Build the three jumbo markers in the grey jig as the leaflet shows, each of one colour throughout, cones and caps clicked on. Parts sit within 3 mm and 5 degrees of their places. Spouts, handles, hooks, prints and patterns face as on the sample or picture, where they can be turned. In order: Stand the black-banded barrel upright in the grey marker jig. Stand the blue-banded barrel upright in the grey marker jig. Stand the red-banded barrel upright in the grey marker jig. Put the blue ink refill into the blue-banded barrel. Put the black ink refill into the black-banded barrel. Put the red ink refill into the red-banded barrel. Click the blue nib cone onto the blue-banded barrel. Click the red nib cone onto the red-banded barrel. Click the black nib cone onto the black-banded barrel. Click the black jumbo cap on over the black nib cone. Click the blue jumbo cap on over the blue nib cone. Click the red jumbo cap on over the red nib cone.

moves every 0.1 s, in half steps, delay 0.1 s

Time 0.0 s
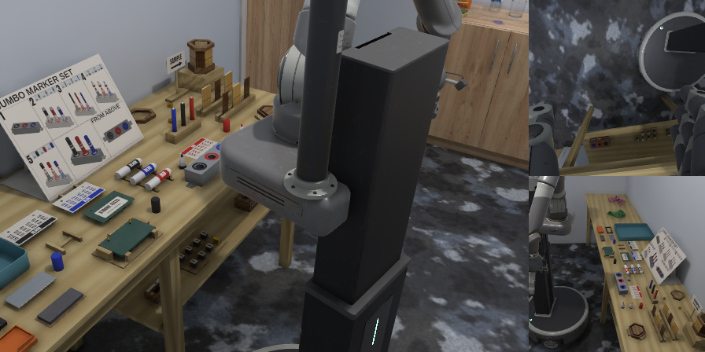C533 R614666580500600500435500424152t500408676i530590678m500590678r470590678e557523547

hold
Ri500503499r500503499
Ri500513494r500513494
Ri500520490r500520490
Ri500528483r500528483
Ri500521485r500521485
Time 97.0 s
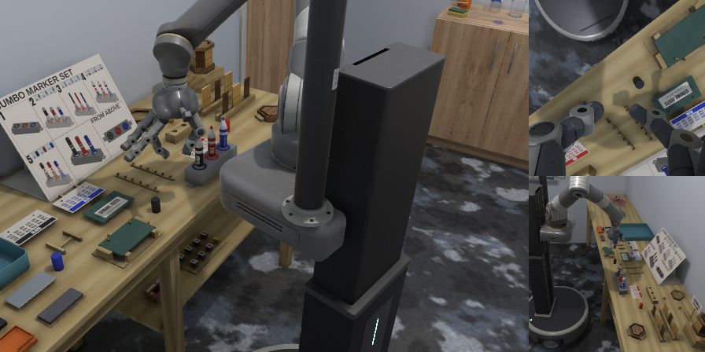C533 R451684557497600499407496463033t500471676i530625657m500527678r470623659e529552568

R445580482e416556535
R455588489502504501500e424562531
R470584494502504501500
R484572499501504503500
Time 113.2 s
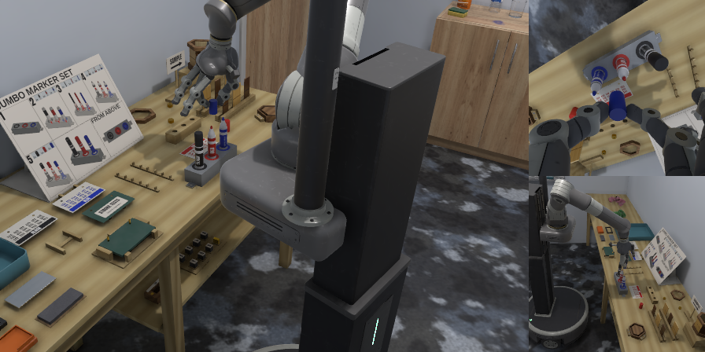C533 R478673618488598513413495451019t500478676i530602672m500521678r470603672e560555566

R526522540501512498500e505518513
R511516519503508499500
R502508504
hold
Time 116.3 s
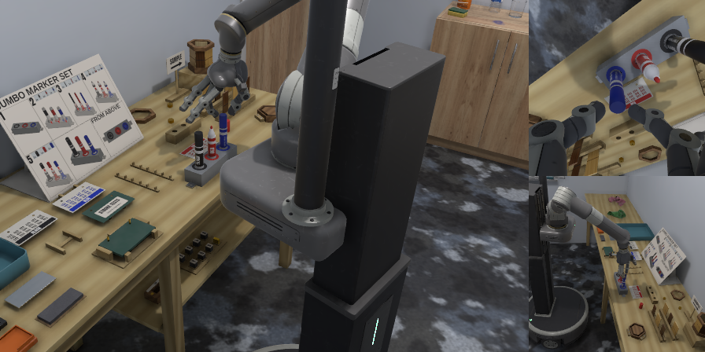C533 R482683624489598514410496456030t500472676i530620661m500525678r470619662e560561570

R500490500t500506499i500503497
R500492500t500505500m500495500
R500494500t500505500m500495500
Rt500505500m500495500
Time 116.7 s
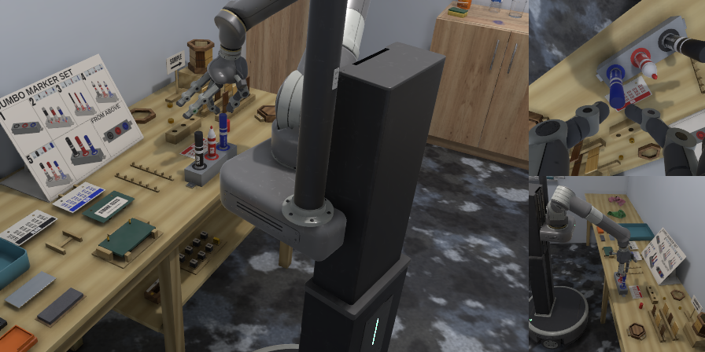C533 R482681623489598514410496456017t500479676i530624657m500519678r470624657e560560569

Rt500505500m500495500
R500502500t500505500m500495500
R500504500t500505500m500495500
R500506500t500505500m500495500
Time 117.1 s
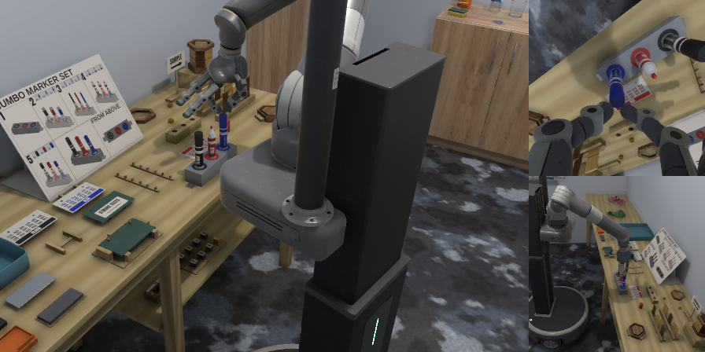C533 R482681623489598514410496457005t500485676i530624657m500513678r470624657e560560569

R498506499t500505500m500495500
R498508499t500501500m500499500
R500512500t500506497i500498502m500489495r500498502
R500518500t500509496i500493506m500486494r500493506
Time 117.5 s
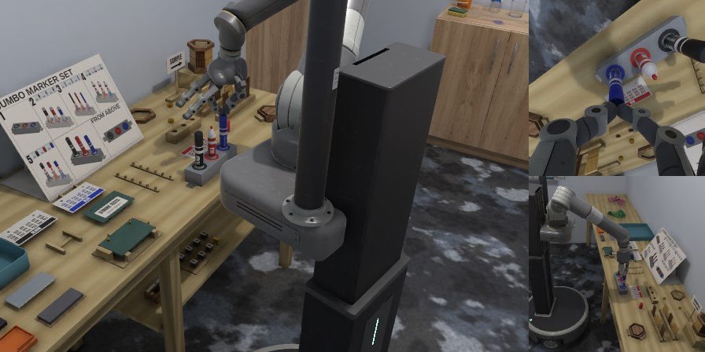C533 R481682623489598514410496456000t500488676i530624657m500509678r470624657e560561570

R500526500i500493506r500493506
R502530501t500518492i500492506m500475488r500492506
R503534499t500525487i500492506m500466480r500492506
R503536499i500492506r500492506
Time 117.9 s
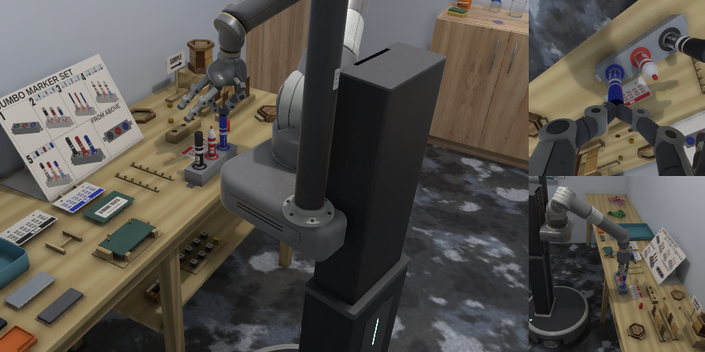C533 R481683624488598515410496456000t500489675i530616664m500506676r470616664e559561570

Ri500492505r500492505
Ri500492505r500492505
Ri500492505r500492505
R502532497t500524488i500493504m500468482r500493504
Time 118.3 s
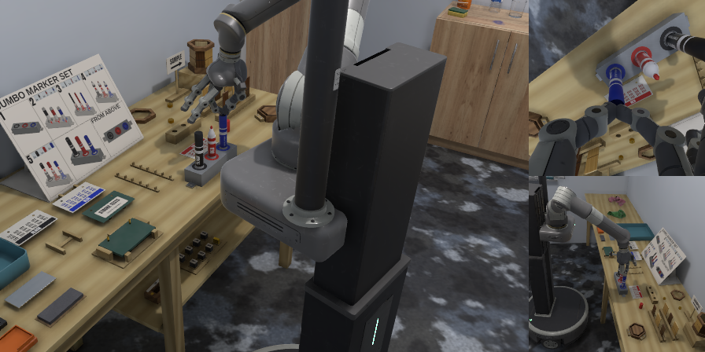C533 R481683624489598516410496456000t500489675i530606670m500506675r470606670e559561570

R502524497t500514492i500501499m500479489r500501499
R501512498t500496498i500514491m500502499r500514491
R502494501497498501500t500483501i500519487m500519503r500519487
R502474511498494499500t500483502i500517487m500521504r500518487e511498495
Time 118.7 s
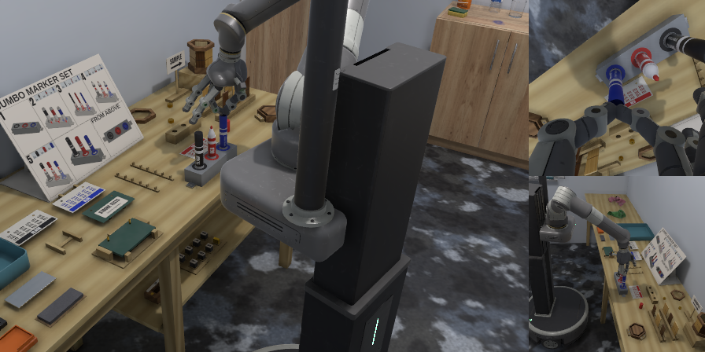C533 R481683624489598515410496457000t500488674i530607670m500506675r470607670e559561570

R502466533500488500500t500486502i500510492m500517503
R500478558500482500500
R501502580500480500500
R499520594500480500500
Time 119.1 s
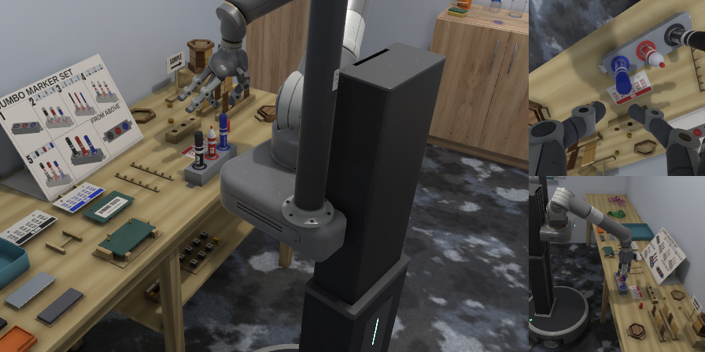C533 R482678633488598513415496447031t500472676i530625657m500526678r470625657e560565573

R498532595500482500500
R498540593500484500500e475574544
R500550589502484501500e475578541
R500558582503484499500e468578536
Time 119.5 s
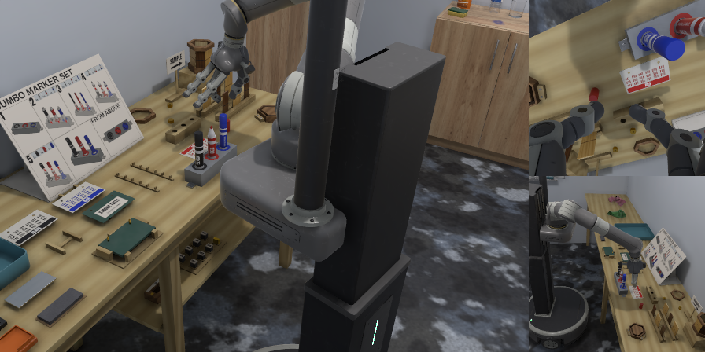C533 R481686653486599510423495436033t500471676i530625657m500527678r470625657e554582583

R500568572503486499500e463580533
R497576561503486499500e464582529
R500576543503486499500
R501568527503490499500
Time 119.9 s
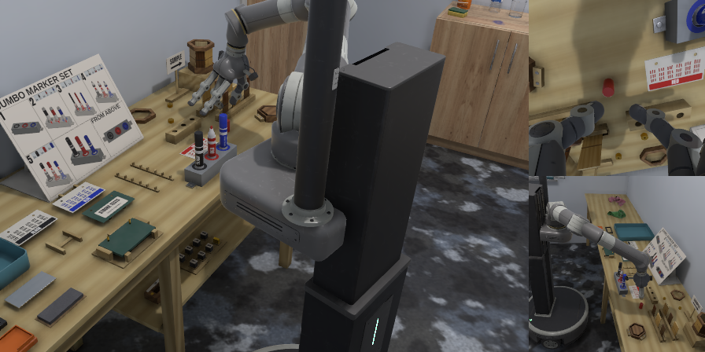C533 R481701668485599508431495427033t500471676i530625657m500527678r470625657e546599589

R500550514503494499500
R498530506503496499500
R499512502502498501500
hold
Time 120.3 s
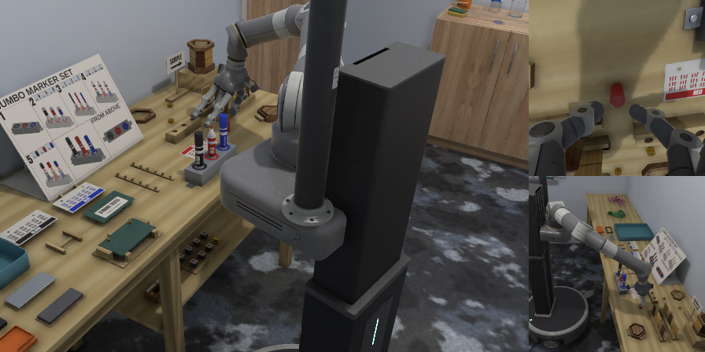C533 R481711671485599508435496424033t500471676i530625657m500527678r470625657e544605590

hold
hold
R498514499
R499530497503500499500t500505500m500495500
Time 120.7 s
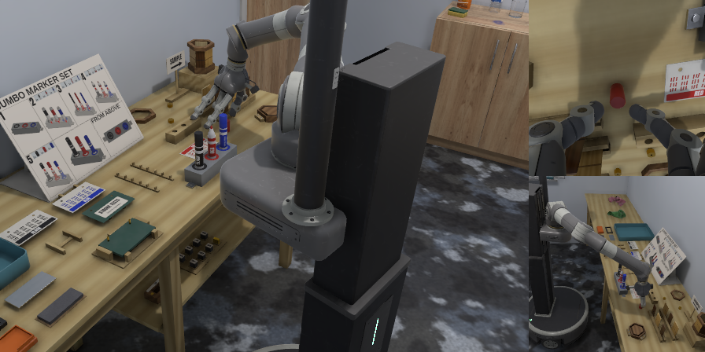C533 R481711671484598508435496424033t500471676i530625657m500527678r470625657e544606590

R498532499t500506500
R500524500500500500500t500506500m500495500
R501514498t500506500m500495500
Rt500506500m500495500
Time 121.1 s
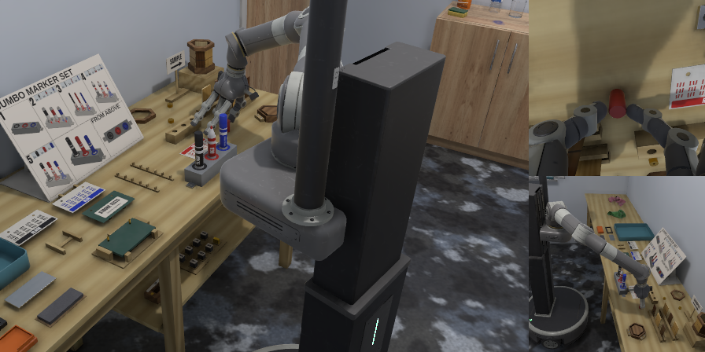C533 R481716671484598509435497424023t500476676i530625657m500522678r470625657e543608590

Rt500501499m500498499
Rt500503498i500498502m500494497r500498502
R500498500t500504498i500494505m500492497r500494505
R500490500i500492507r500491507
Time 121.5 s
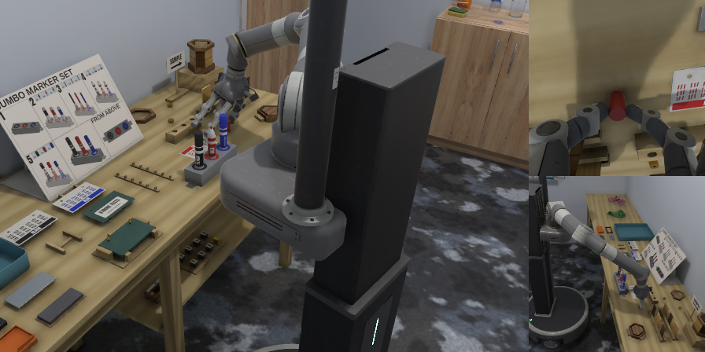C533 R481717671484598509435496424020t500477676i530624658m500521678r470624658e544609590

R500478500t500505499i500492506r500492507
R498460499500496500500i500493506r500492506
R499440497500492500500i500495504r500492506e513468495
R500422493500490500500i500494504r500495504e518456491
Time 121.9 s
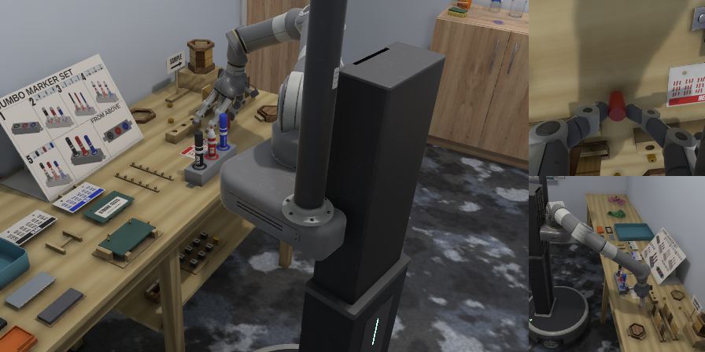C533 R481710670484598509437497423019t500478676i530614666m500520678r470614666e545603590

R498412484500486500500i500498502r500496503e521446487
R495406475500484500500r500499500
R496408466497482501500i500498501r500502498
R495414453497480501500i500499501r500501499
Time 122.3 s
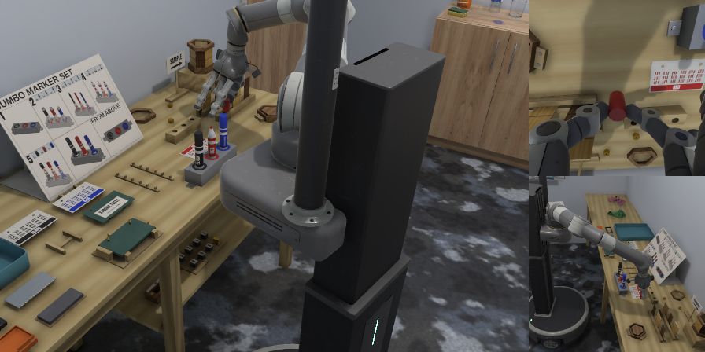C533 R481693667483598508444497417019t500478676i530611668m500520678r470609670e549593587

R493422442498478499500i500499501r500496502
R490434428498476499500e531444472
R489446420498476499500i500502499r500495503
R492460412497476501500r500496502
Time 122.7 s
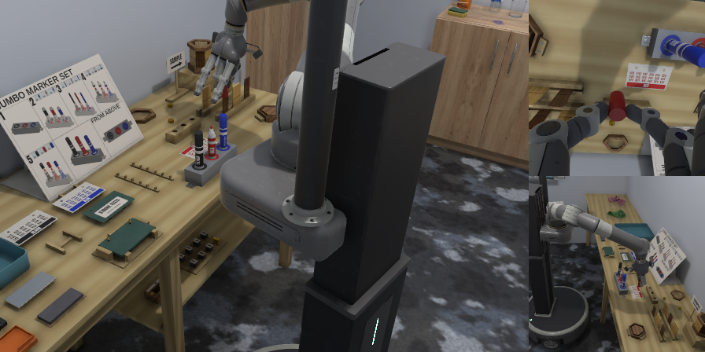C533 R479675653483598504460497408019t500478676i530610669m500520678r470606671e557576580

R489470406497474501500
R488482403497472501500e531466472
R486492403498472499500e527476477
R487504405498472499500
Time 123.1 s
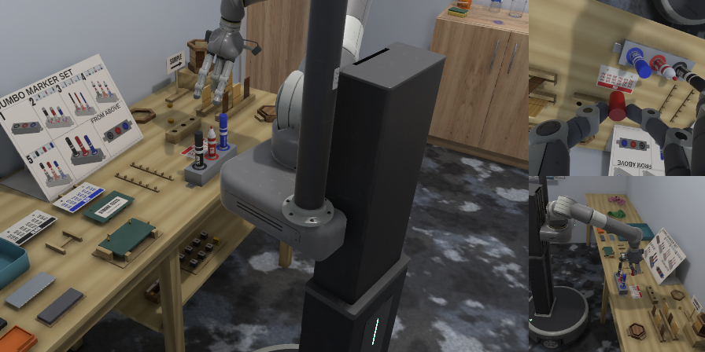C533 R477669635482598501477497403019t500478676i530610669m500520678r470603672e562569575

R490514408497470501500
R491524424497468501500
R493530442497468501500
R495528465499476502500
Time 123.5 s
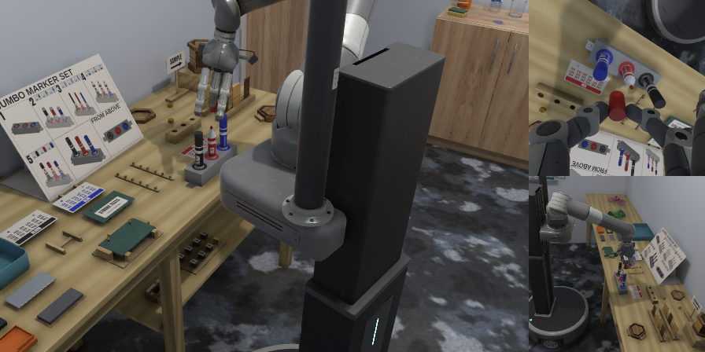C533 R475672615483598497500497400019t500478676i530610669m500520678r470603672e565566571

R498522482500484500500
R500512493
hold
hold
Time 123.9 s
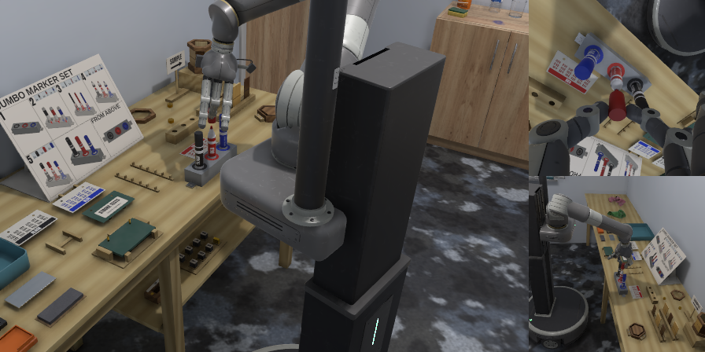C533 R474677610483598495513497401019t500478676i530610669m500520678r470603672e566568572

hold
R498508499
R498516499499500502500
R498522499
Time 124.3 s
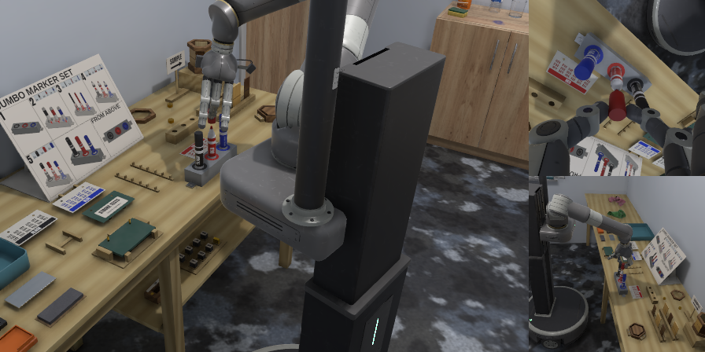C533 R474678610483598494513496401019t500478676i530610669m500520678r470603672e566569573

R501524498
R499530497e503520509
R500534500
R500528500
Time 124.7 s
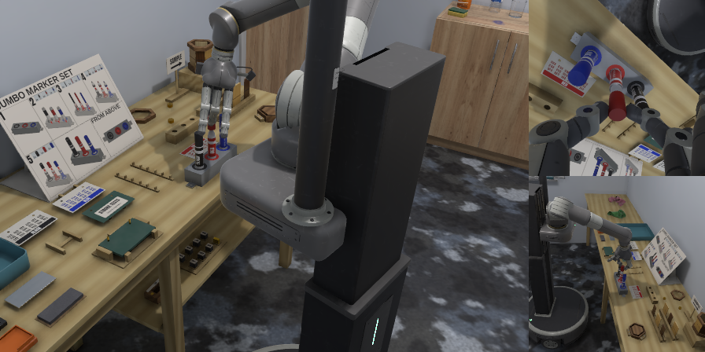C533 R474684609483598494513496401019t500478676i530610669m500520678r470603672e565573575

R500518500
R500510500
hold
hold
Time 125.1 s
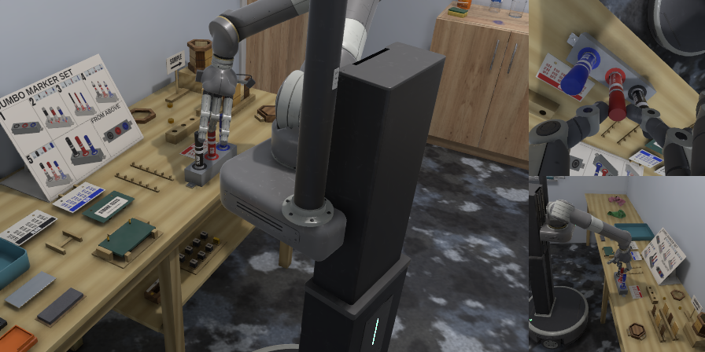C533 R474688609483598494513496401019t500478676i530610669m500520678r470603672e565574576

hold
R500496500t500504499m500495499
R500496500t500501500i500501500m500498500
Rt500499500m500501500
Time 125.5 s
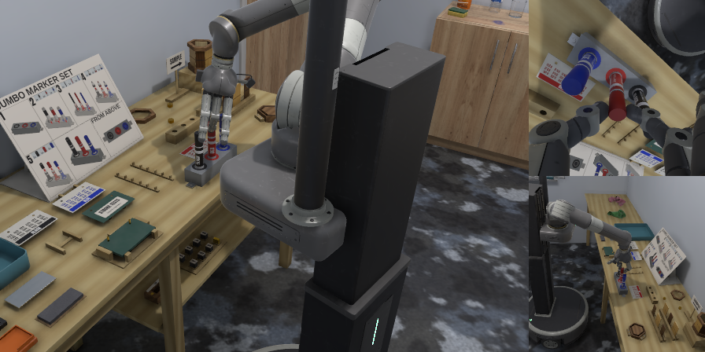C533 R474687610483598494513496401020t500478676i530611669m500521678r470603672e565574576

R500498500t500498500m500502500
R500496500t500496500i500500501m500503500
R500494500t500496500i500498501m500504500
R501488498t500496500i500503498m500502500r500505497
